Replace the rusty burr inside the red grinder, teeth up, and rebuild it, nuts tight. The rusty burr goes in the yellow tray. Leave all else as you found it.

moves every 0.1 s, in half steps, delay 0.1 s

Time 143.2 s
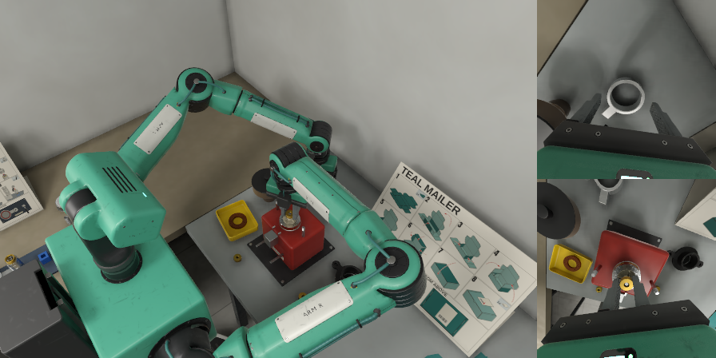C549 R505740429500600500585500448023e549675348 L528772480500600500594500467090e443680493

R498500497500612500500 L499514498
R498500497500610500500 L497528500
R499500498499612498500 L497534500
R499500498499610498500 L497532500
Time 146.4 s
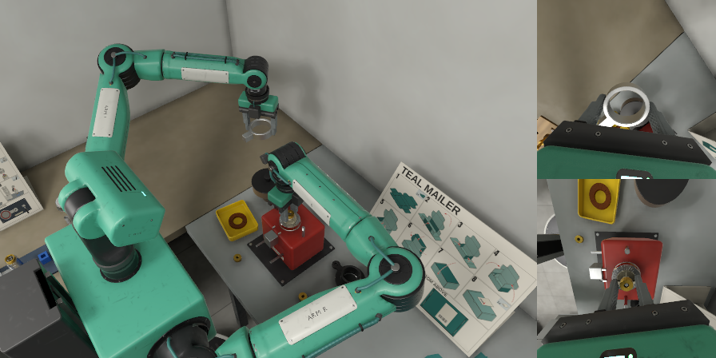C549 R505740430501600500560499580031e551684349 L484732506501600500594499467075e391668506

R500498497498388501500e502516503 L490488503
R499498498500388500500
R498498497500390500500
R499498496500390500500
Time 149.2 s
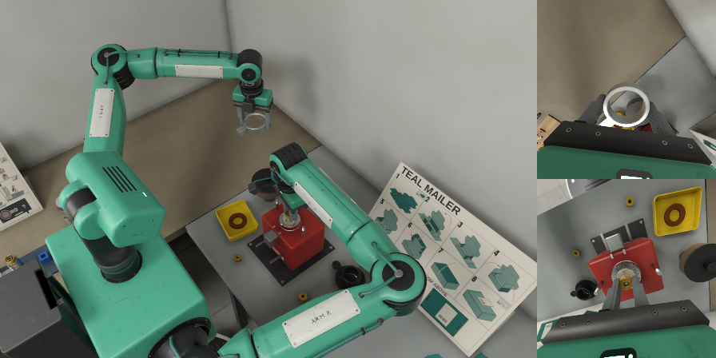C549 R506740429500600500476500597021e552688349 L481729508500600500594500467075e388668506

R496498498500612500500
R496498498500612500500e496478498
R496500498502610499500
R497500500502612499500
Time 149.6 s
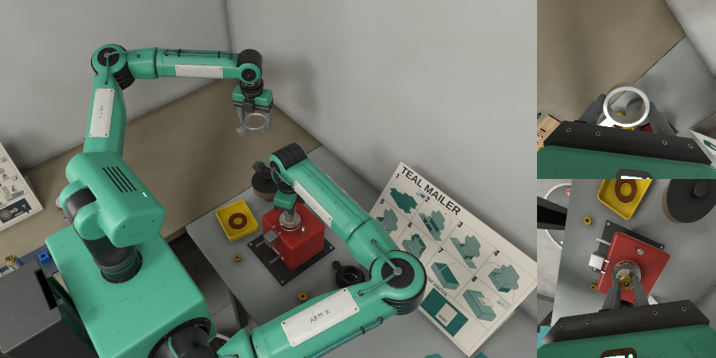C549 R505740429500600500555500583021e551684348 L481729508500600500594500467075e388668506

R497500500500610500500
R497500500500610500500
R497500500502612499500
R498500501502612499500e493474500
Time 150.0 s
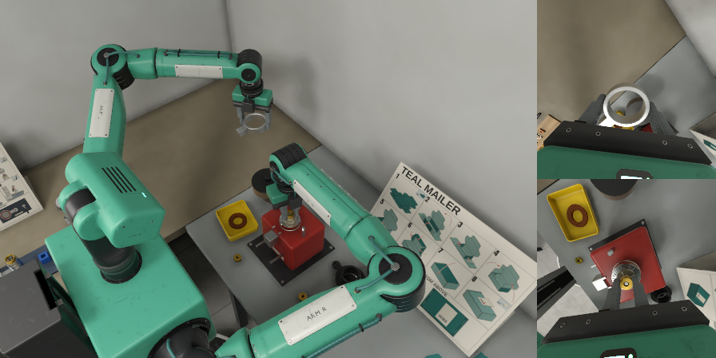C549 R505740429500600500597500526021e551681348 L481729508500600500594500467075e388668506

R498500501502612499500
R498500501502610499500
R500500500502614499500
R499500498500616500500e490472500
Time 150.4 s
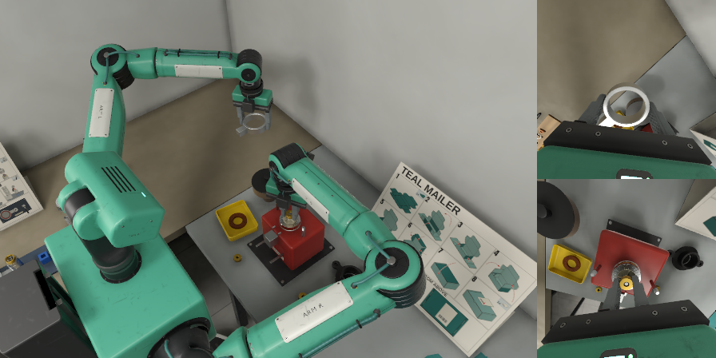C549 R505740429501600500580500440023e549675348 L481729508500600500594500467075e388668506

R498498497500614500500
R498498497500614500500
R499498498502612499500
R502498499502606499500
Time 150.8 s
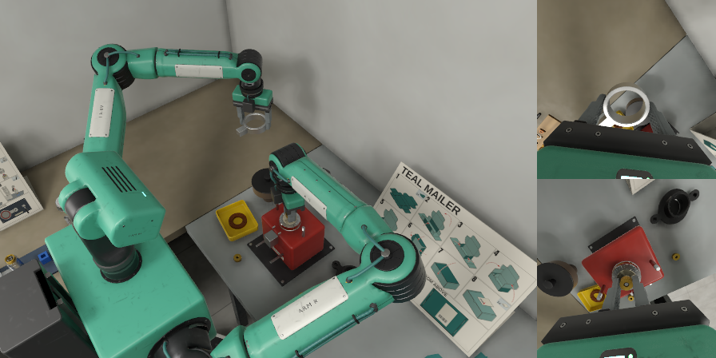C549 R505740429500600500508500400023e546668348 L481729508500600500594500467075e388668506

R500498497500568500500
R499498498500526500500
hold
hold
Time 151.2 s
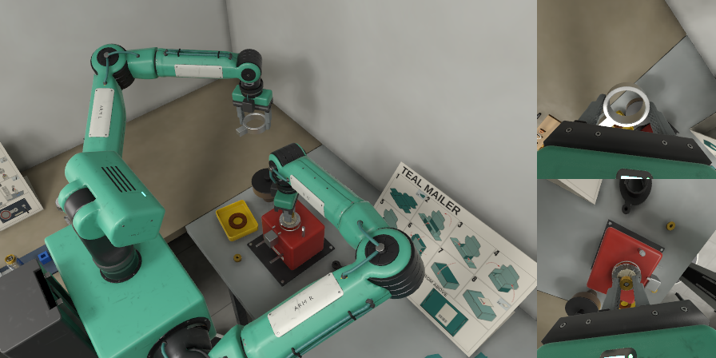C549 R505740429500600500468500405022e545666348 L481729508500600500594500467075e388668506

R500498497
hold
R500498497500520500500
R500498497500562500500e488478501
R499498498500568500500
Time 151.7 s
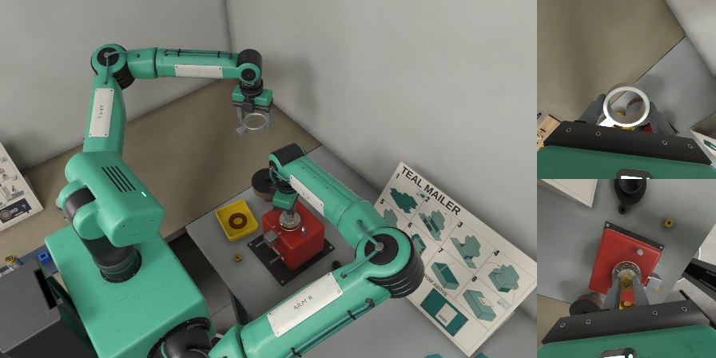C549 R505740429500600500457500410022e545665348 L481729508500600500594500467075e388668506

R499498498502542499500
hold
hold
hold
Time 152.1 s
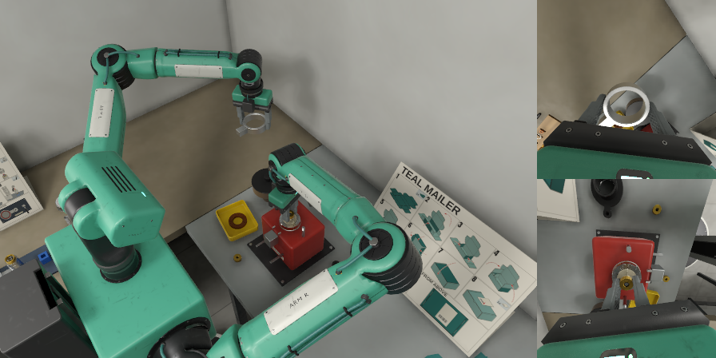C549 R505740430501600500435501424022e543662348 L481729508500600500594500467075e388668506

hold
hold
R502498496
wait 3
R502498496500502500510
R502498496500502500509
hold
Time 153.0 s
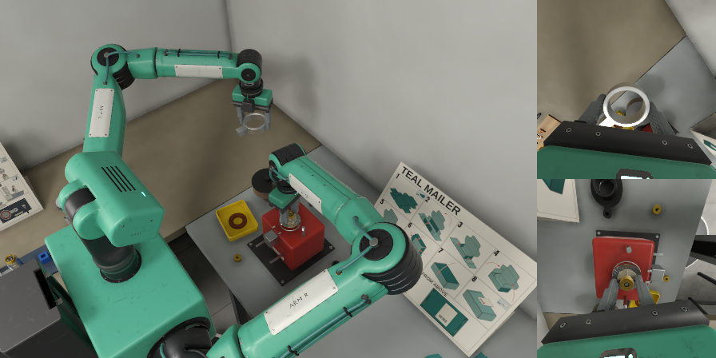C549 R505740429500600500435500424032e543662348 L481729508500600500594500467075e388668506

hold
R498490497500498500500 L500496490
R498476497 L503496478
R507464492500490500500 L511494455
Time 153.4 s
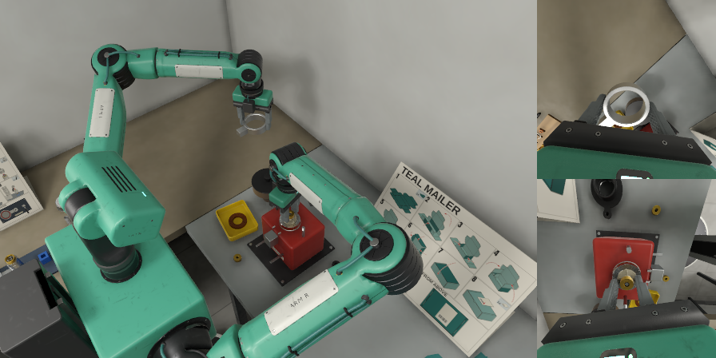C549 R505738429500600500435500424031e543661347 L482729506500600500594500467075e388668506

R521458482500478500500 L520492429e530482490
R535466470500468500500 L525492409e539474486
R548482460500464500500 L528492400e547476486
R552500459500462500539 L529494397e551478485
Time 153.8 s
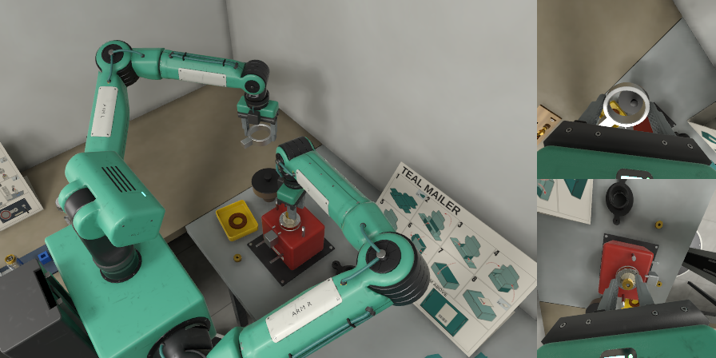C549 R512732424501600500453500412031e546661339 L487728489500600500594500467075e396663504

R552512459500464500500 L527496398e553478481
R552518459500464500500 L529496397e558476477
R549524459500464500500 L528498395e563476474
R548528460500462500500 L528500395e566478471
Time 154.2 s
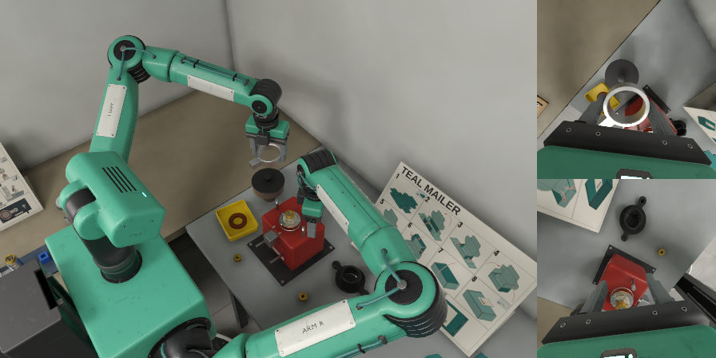C549 R524736416500600500479500402070e552667328 L493728467500600500594500467075e407657499

R547530463500462500500 L526502397e566482469
R546534464500464500500 L527504398e568482465
R544538465500464500500 L527508398e572484460
R540540466500464500500 L527512401e572488460
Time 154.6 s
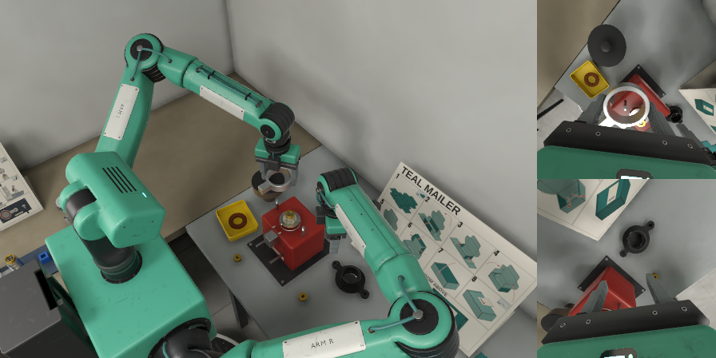C549 R533742409500600500504500400070e555673321 L499729448500600500594500467075e418654493

R538544470502464499500 L525520405e571494458
R534548472502464499500 L518530427e560504466
R531550475500464500500 L510542456e544514482
R526554478499464498500 L503542480e529518496
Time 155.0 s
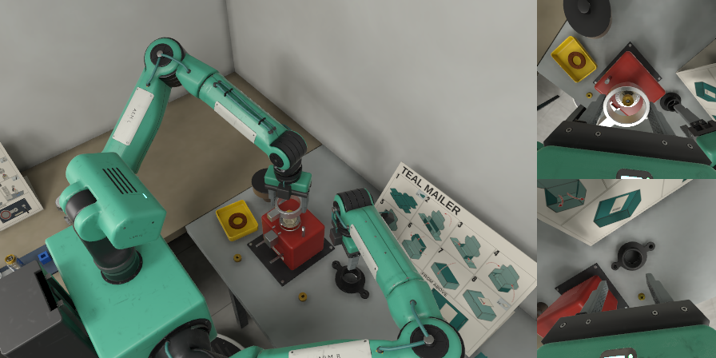C549 R543754402500600501534501406070e558682312 L504736429500600500594500467075e435653484

R521558485499464498500 L499536496e518518501
R513554491500466500500 L497524502e510514503
R505544494500474500500
R500526497502484499500 L497498500
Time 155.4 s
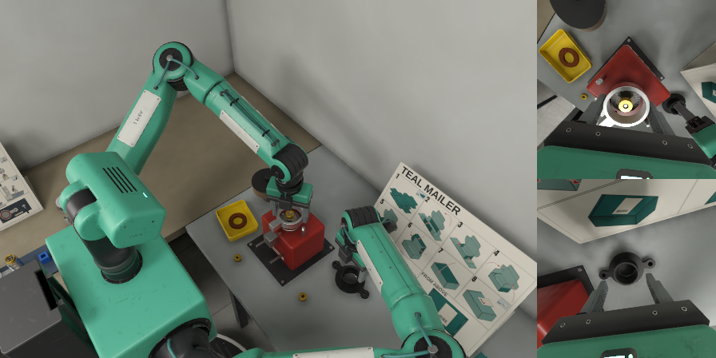C549 R546766400500600500556500417070e559688310 L505742429500600500594500467075e437655484

hold
L497498500
R497498500
hold
hold
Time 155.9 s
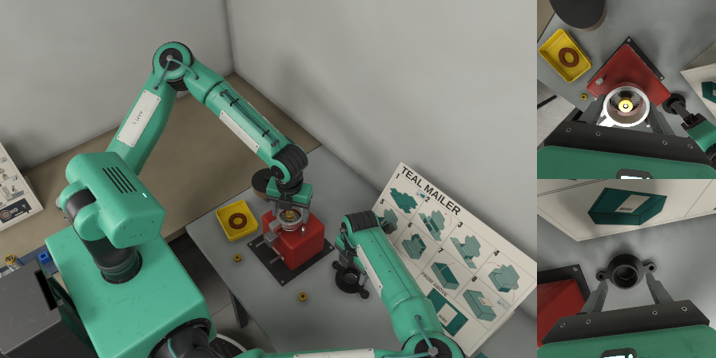C549 R546767400500600501558500418070e559689310 L505742429500600500594500467075e437655484

hold
R496498501 L496498501
R495498504
hold
L498498501
hold
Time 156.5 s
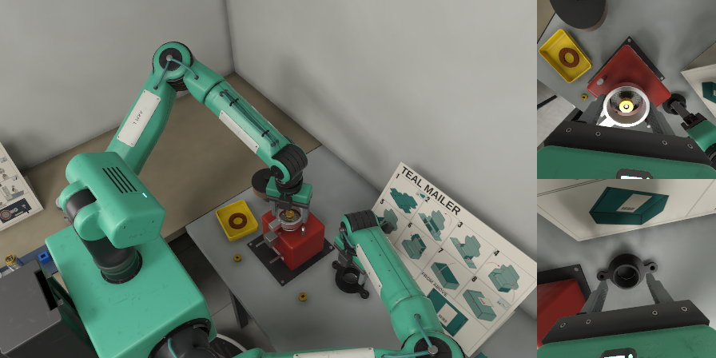C549 R546767400500600501558500418070e559689311 L504742429500600500594500467075e437655484

R499500498
R498512497 L497504500
R496526498498500501500 L497510500
R497534500498498501500 L498514501
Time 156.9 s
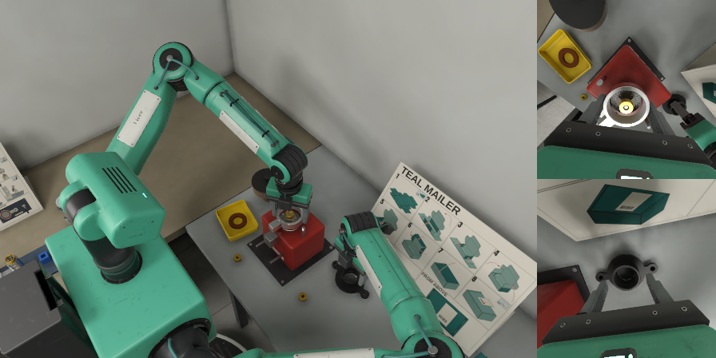C549 R546769400500600500558500418070e559690311 L504743429500600500594500467075e437655484

R498534501 L498514501
R499522498 L497514500
R499510498 L496514498
L496510498
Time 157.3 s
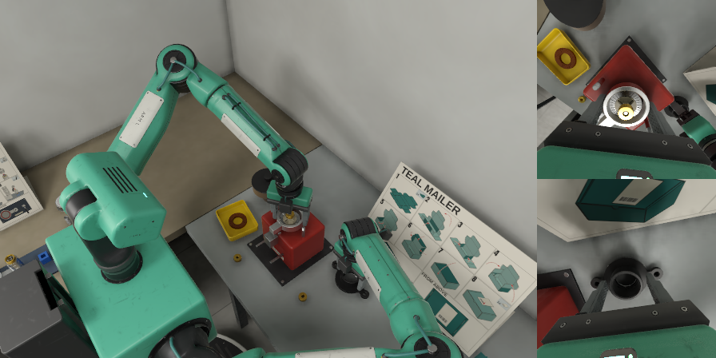C549 R546776400500600500559500419070e560694312 L504747429500600500594500467075e438657485

R497498500 L497508500
hold
hold
hold
R498498501500500500460 L497502500499500498511
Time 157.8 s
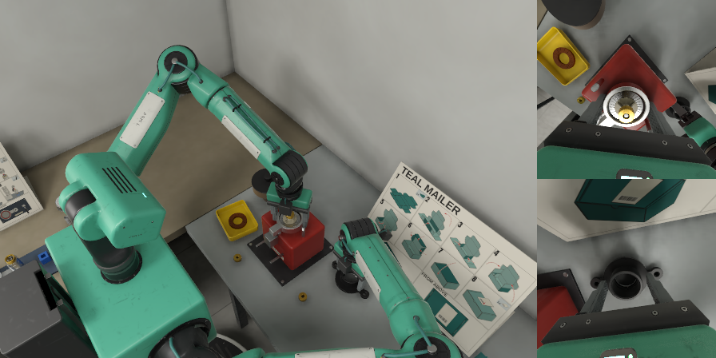C549 R546776400500600500559500419070e560694312 L504748429500600500594500467075e439657485

R498498501500500500460
R497498500500500500460 L497500500500500500500
R497498500500500500490
R497490500499500498490 L497490500
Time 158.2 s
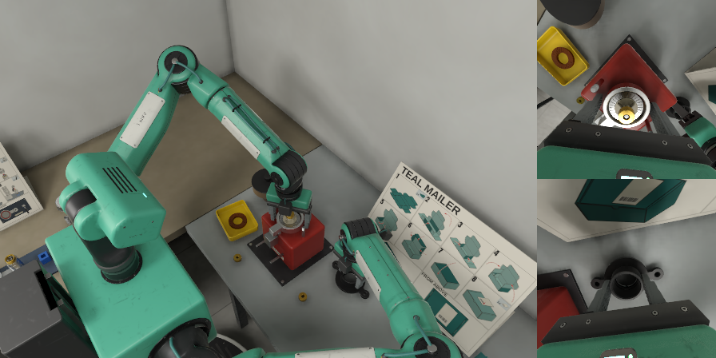C549 R546776400500600500559500419055e560694312 L504749429500600500594500467086e439658485

R497476500499500498490 L497478500
R496450501500500500500 L497456500e488482497
R494424502 L496432501e479472495
R489406505 L482428496e472472498
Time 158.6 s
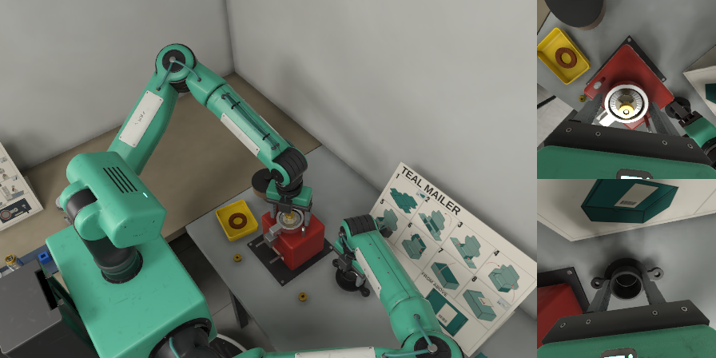C549 R546769400500600500559500419055e559689311 L504742429500600500594500467086e436654484

R484398512 L462444493e468476504
R476398518 L439472488500498500460e463482510
R469398522 L417500484500498500460e459488515
R458406531 L409528480500498500460e465496516
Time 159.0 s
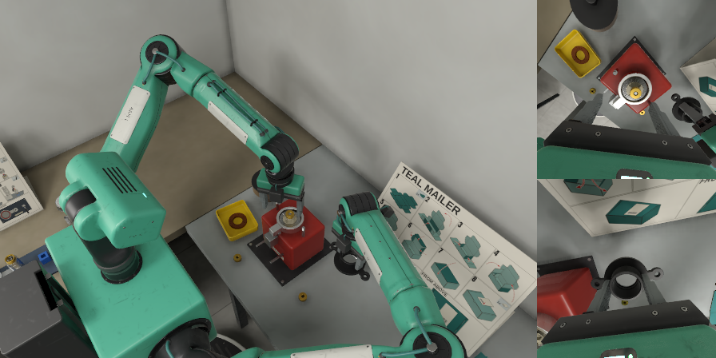C549 R543750402500600500559500419055e558681312 L497732427500600500595500468075e429649485

R447414539 L409546480e475502513
R437428546 L417560482498498501500e488508511
R426446552 L425572483
R418464558e477466577 L435582486500498500500
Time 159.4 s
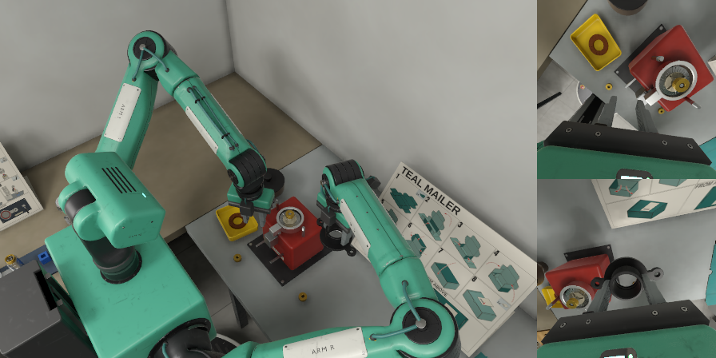C549 R532732410500600500559500419055e554672320 L478741423501600500595499469035e423649488

R416482562 L446588487500498500500
R417496559 L457592489500498500500
R421514555 L470592492500498500500e554540495
R439522542 L482576493500498500500e550536493
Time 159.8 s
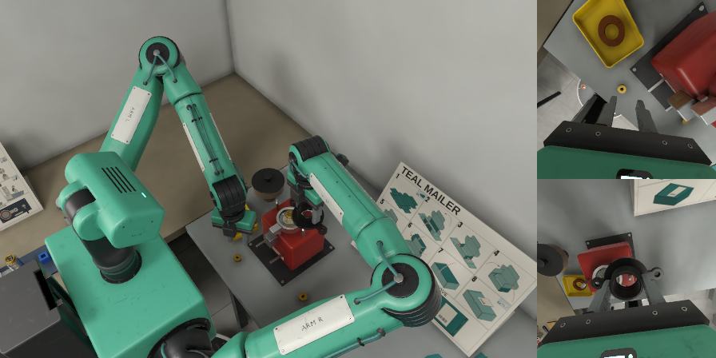C549 R512728425500600499559499419055e547666342 L466763420500600500596499471035e433656488

R464524522 L492550496
R483516507 L498530497
R493506500
L499500498
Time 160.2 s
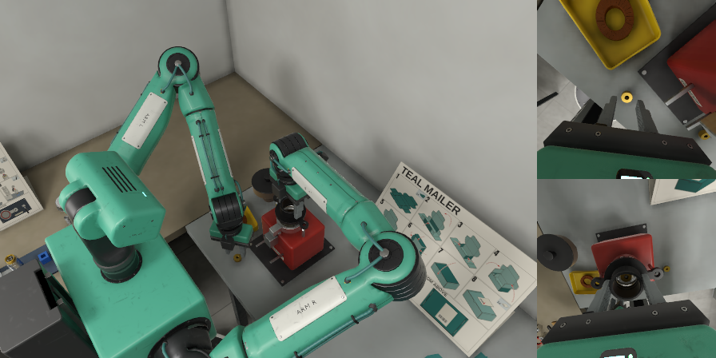C549 R505732429500600499559500419055e546667347 L464773420500600499596500471035e437660487

hold
hold
hold
hold
R500498497 L500498497
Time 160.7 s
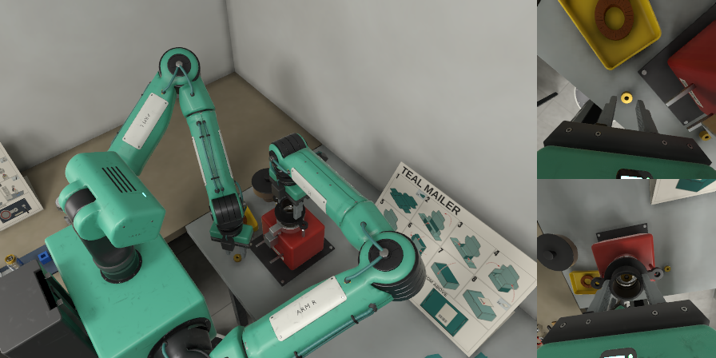C549 R505733430500600500559500419055e546667347 L464773420500600499596500471035e438661488

hold
R500498497
hold
hold
R496498498 L498524497
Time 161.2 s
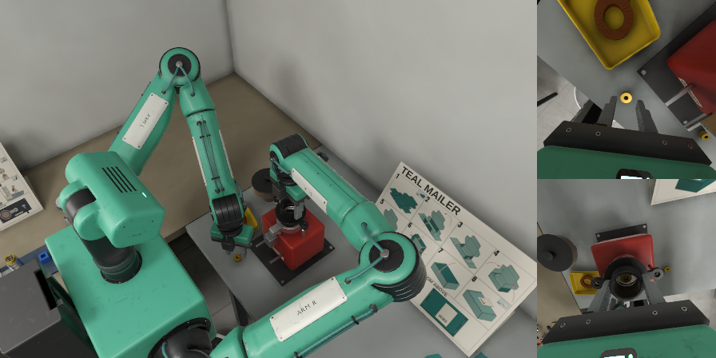C549 R506733429500600500559500419055e546667347 L465773420500600500596500471035e438661487

R495502496502500499500 L496544498501500502500e526548508
R496510498 L499536498e517552517
R497516500 L500514500e501536519
R496520498 L499502498e498518511
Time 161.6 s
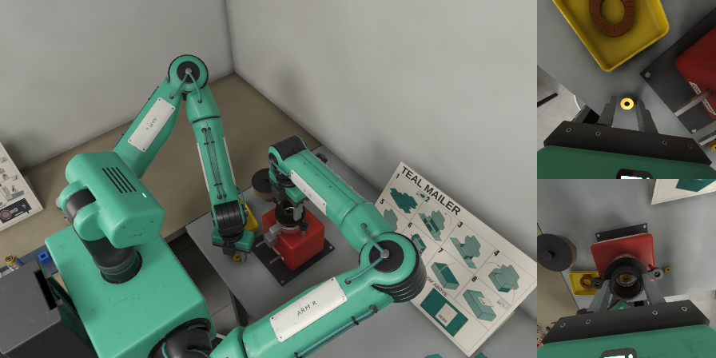C549 R505735429500600500559500419055e546668347 L465780420499600500596501471035e441669490

R498518497
R500514497
R499510498
R499504498
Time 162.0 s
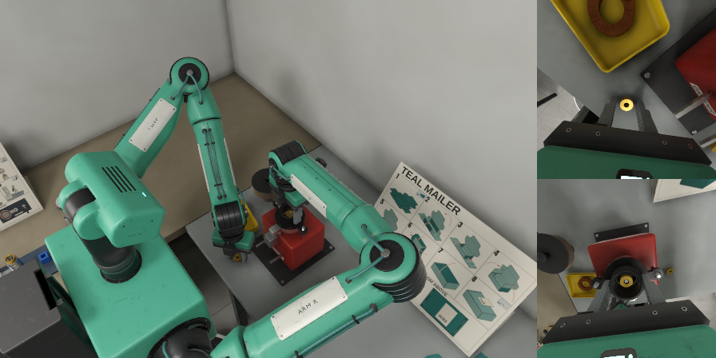C549 R505739429500600500559500419055e547669348 L464780420500600500596500471035e441670490

hold
hold
R498504497500500500511 L499500498500498500464
hold
hold
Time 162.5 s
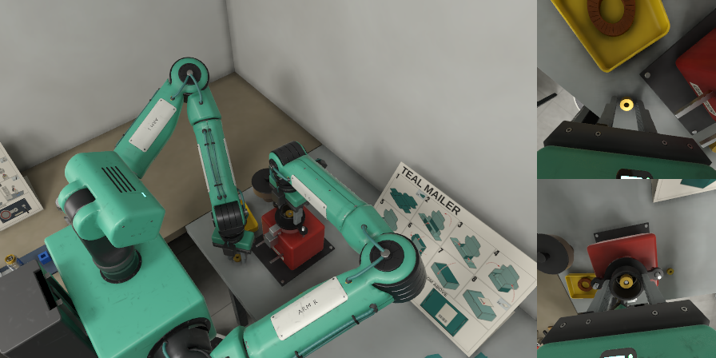C549 R505739429500600500559500419059e547669348 L464780420500600500596500472023e441670490

hold
R499490498
R499476498
R499462496 L499492498
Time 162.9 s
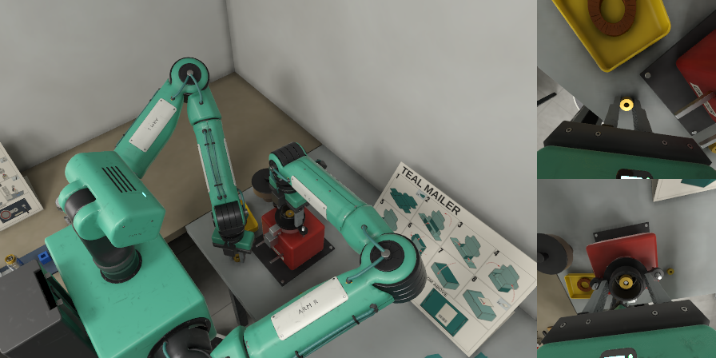C549 R505738429500600500559500419066e547669347 L464780420500600500596500472022e441670490

R501452487 L499478498
R504454465 L499456498500498500500
R508468432 L500430500500494500500
R513490409500500500469 L508410504500488500500e445444503
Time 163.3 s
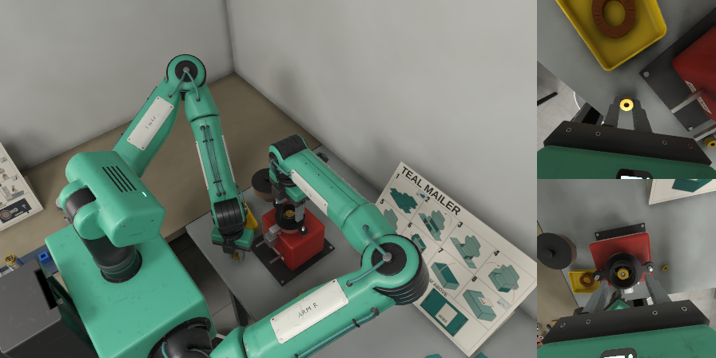C549 R506730426500600500559500419066e547666343 L464776420500600500596500472022e439667490

R514514401 L518402507500484500500
R513534403e522518415 L529402516500482500500
R513552413e519526424 L538408524500480500500
R512566425e518536437 L545416531500482500500
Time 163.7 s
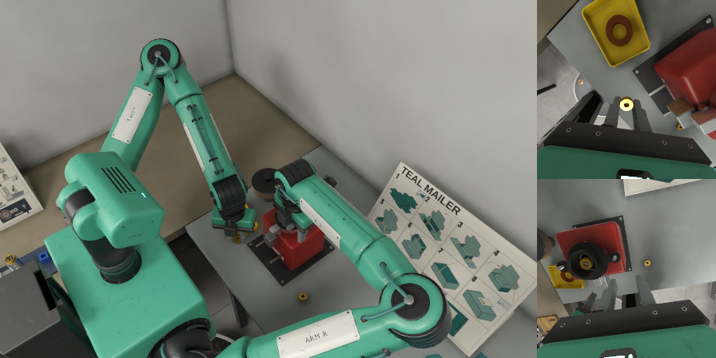C549 R509734403500600501559500419035e553668320 L469753423500600500599500485022e423654491

R508580437e519544451 L553424535500482500500
R507590448e516548468 L562432541501482502500
R503594460 L569442546503482500500
R503594473 L570460548502482499500
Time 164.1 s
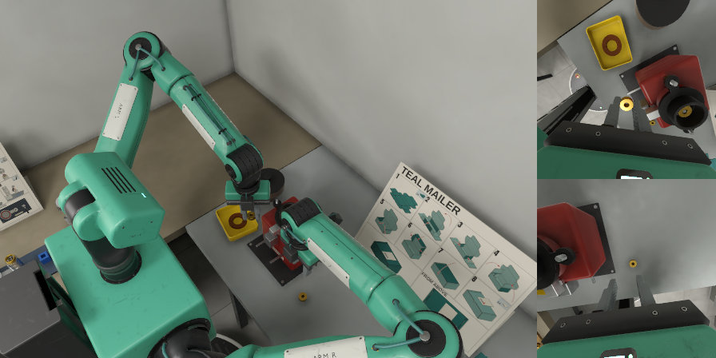C549 R512752391500600500559500419035e557678312 L482738431499600500600501499022e419651491

R501590484 L568480545502484499500
R498576491 L553498535500488500500
R498552497e505526511 L530514520500492500500e518508497
R496528498 L510516510500494497500
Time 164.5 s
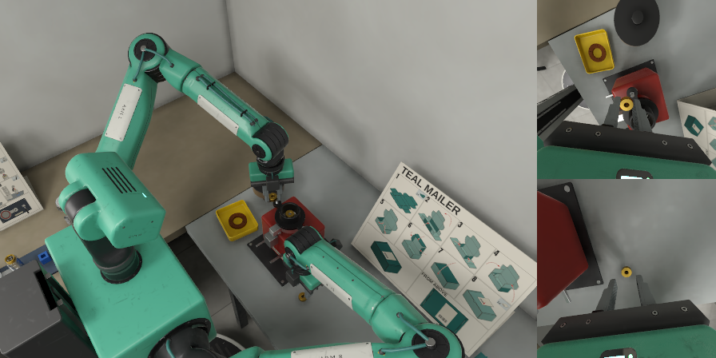C549 R512770388500600500559500419035e559687313 L495735440499600500600501510022e423653491

R496510498
hold
hold
R500498500 L499500498
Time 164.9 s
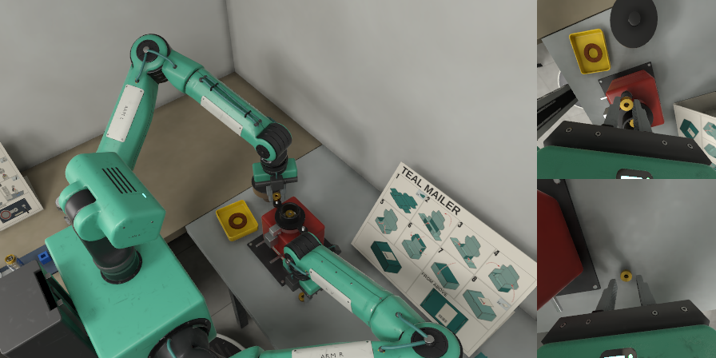C549 R512773388500600500559500419035e559688314 L496736441500600500599500511022e423653491

hold
hold
R498498501
hold
R497498500
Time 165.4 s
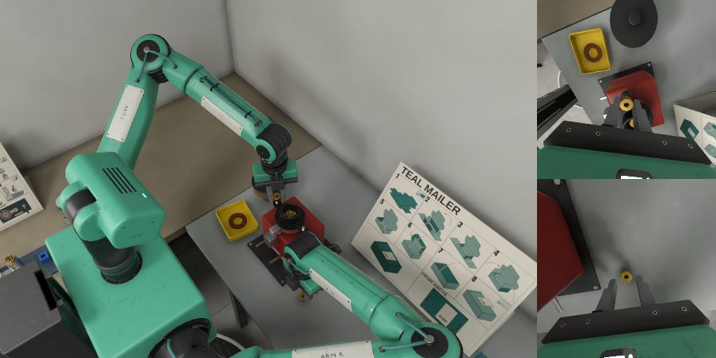C549 R512773388500600500559500419035e559688314 L496736441500600500599500511022e423653491

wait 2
L497502500500486500500
L497506500500470500500
L497512500500464500500
L499514498500462500500
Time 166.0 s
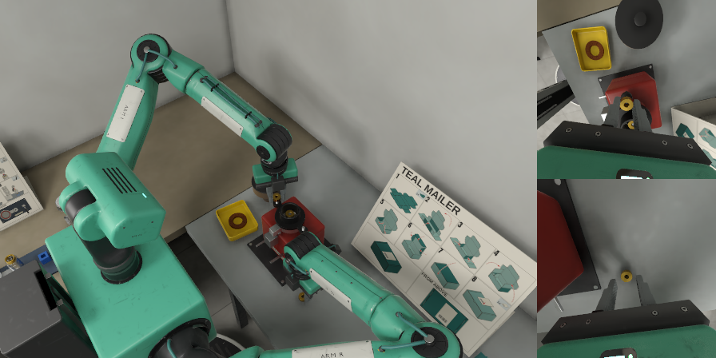C549 R512773388500600500559500419035e559688314 L496738441500600500597500525022e423652490

L497514500500462500500
L497512500500474500500
L497508500500524500500e508510504
L497508500500576500500e509528516
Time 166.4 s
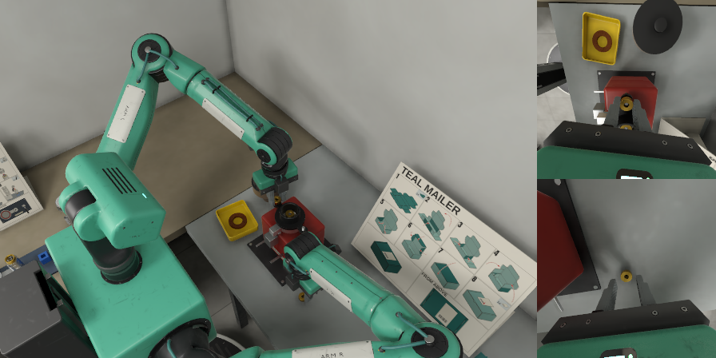C549 R512773388500600500559500419035e559688314 L496740441500600500589500545022e424651489

L497508500500604500500e507538522
L497508500500610500500e507540522
L497508500501610502500e508540521
L497508500501610502500e507540520
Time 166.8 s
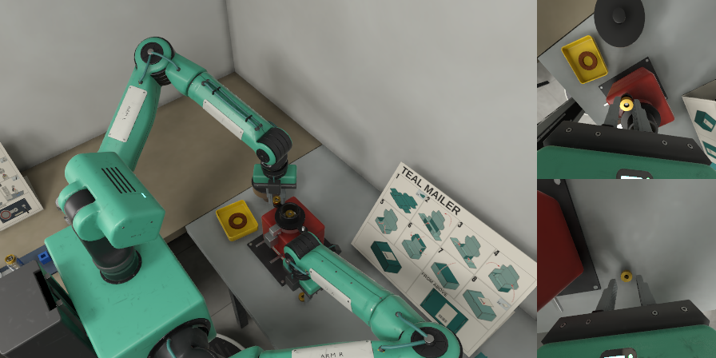C549 R512773388500600500559500419035e559688314 L496740441500600500598500481022e424656493

L497508500500610500500e506538518
L497508500500610500500e506534515
L497508500501610502500e508536514
L497508500501608502500e508536514
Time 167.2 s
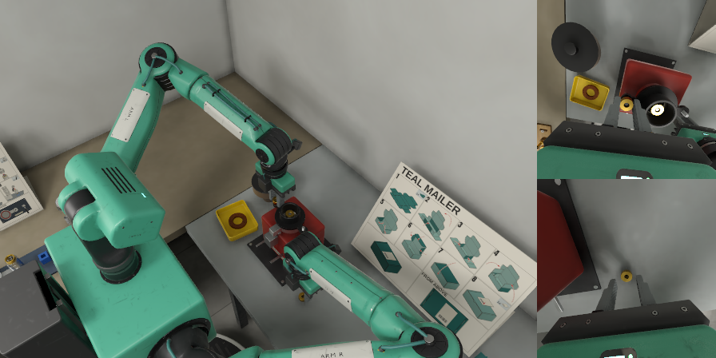C549 R512773388500600500559500419035e559688314 L496740441500600500545500411022e425665497

L497508500501610502500e508536514
L497508500501610502500e508532511
L497508500501610502500e507532510
L497508500501610502500e507532510
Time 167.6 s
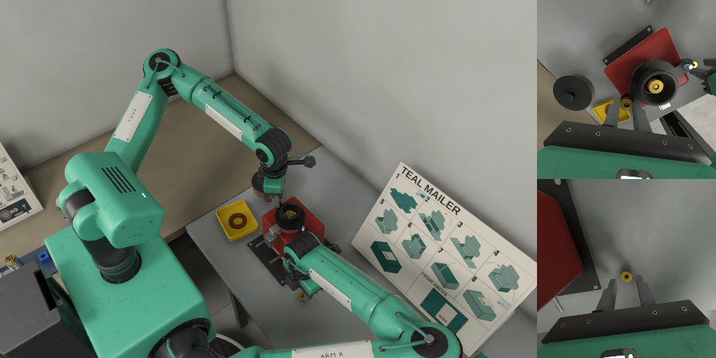C549 R512773388500600500559500419035e559688314 L496740441500600500467500405022e425671499

L497508500500612500500e506530508
L497508500500610500500e506528508
L497508500501610502500e508528507
L497508500501610502500e508530507
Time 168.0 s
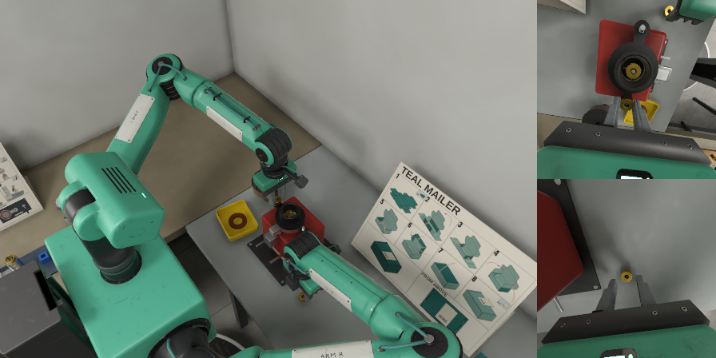C549 R512773388500600500559500419035e559688314 L496740441500600500409500458022e426676501

L497508500500612500500e505528506
L497508500500612500500e505528506
L497508500501610502500e506528505
L497508500501608502500e506528505
